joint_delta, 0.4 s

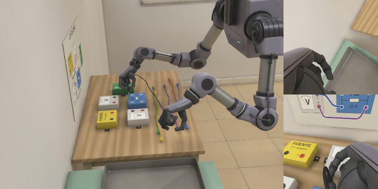R joints 16 22 93 46 -73 23, 561 -297 103, -5 60 -80, 98 -12 -16, 0, tips 14 36 107, 22 56 110, 5 45 63, -12 42 56, -28 39 51. L joints 0 14 131 0 -83 -15, 461 360 207, 21 38 -90, -96 24 -12, 10, tips 16 -29 108, 22 -64 110, 5 -44 74, -11 -40 66, -27 -38 60. Torso joints 599. Base. Camera 704 1511 918, -11 -90 -42, -99 14 -6

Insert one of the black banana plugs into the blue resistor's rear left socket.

R483512475578537448501t504511496i499487492m500500500r500501500l500501499 L500501500501500501501t500500499i500501500m500500500r500500500l500500500 B500500500
